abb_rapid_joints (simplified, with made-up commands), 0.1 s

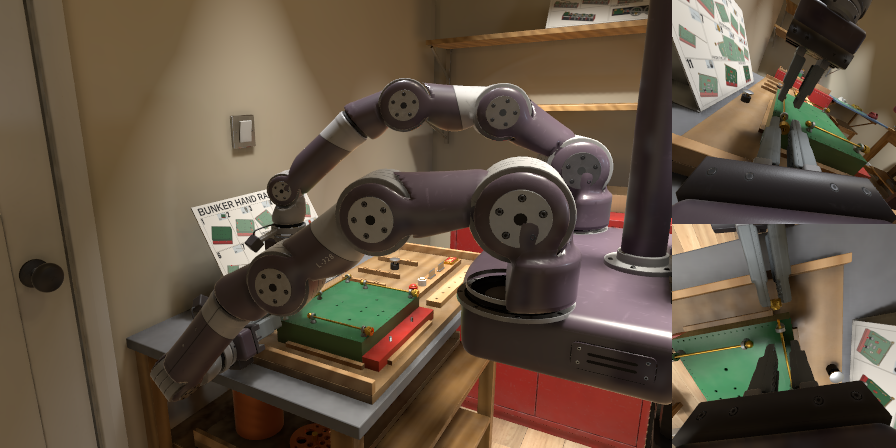R joints -23 53 19 59 0 49 112, 538 11 110, 0 0 -100, 100 0 0, 20. L joints 14 94 20 26 -101 -99 -125, 538 84 81, 0 -100 0, -96 0 27, 15. Torso joints 772. Base. Camera -58 747 494, 53 -81 -24, -84 -54 -3
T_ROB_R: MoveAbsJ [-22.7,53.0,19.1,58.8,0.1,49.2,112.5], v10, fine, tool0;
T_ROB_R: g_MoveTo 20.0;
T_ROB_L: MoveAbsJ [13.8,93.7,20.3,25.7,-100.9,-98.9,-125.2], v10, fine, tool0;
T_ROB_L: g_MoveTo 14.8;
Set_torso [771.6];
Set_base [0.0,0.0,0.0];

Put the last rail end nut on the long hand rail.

T_ROB_R: MoveAbsJ [-22.7,54.0,19.4,58.4,0.1,48.2,112.5], v50, fine, tool0;
T_ROB_L: MoveAbsJ [13.7,93.5,20.5,25.8,-100.8,-98.8,-125.2], v20, fine, tool0;
T_ROB_L: g_MoveTo 0.5;
